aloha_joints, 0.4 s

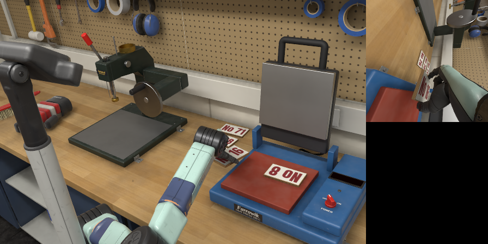R joints 149 64 112 111 -45 46 -72, 206 -438 1041, 26 -62 -74, 93 38 0, 45, tips 14 7 125, 15 90 126, 6 45 63, -10 43 56, -22 42 51. Camera -833 -266 1764, 88 -3 -48, -10 -99 -11
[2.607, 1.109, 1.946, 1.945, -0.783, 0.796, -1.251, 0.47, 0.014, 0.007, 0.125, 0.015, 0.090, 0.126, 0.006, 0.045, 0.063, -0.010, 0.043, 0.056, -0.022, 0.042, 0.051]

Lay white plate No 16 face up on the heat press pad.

[2.587, 1.323, 1.902, 1.816, -0.760, 1.008, -1.571, 0.32, 0.015, 0.018, 0.124, 0.016, 0.079, 0.126, 0.006, 0.045, 0.063, -0.010, 0.044, 0.055, -0.021, 0.041, 0.052]
